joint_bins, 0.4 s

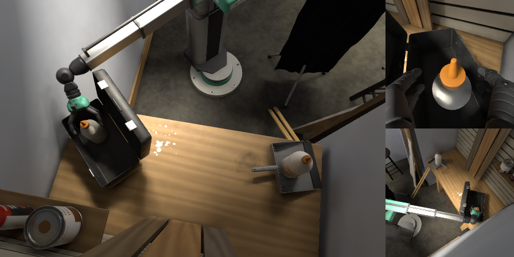R joints 86 261 261 50 -74 11, 311 -1052 161, 76 -21 -62, -26 -97 2, 108, tips 18 -62 146, 18 62 147, -18 62 146, -18 -62 147. Torso joints 878. Camera 909 -851 1336, -25 16 -95, 57 82 -2

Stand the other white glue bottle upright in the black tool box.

127 129 129 124 127 130 218 128 128 128 128 128 128 128 128 128 128 128 128 160
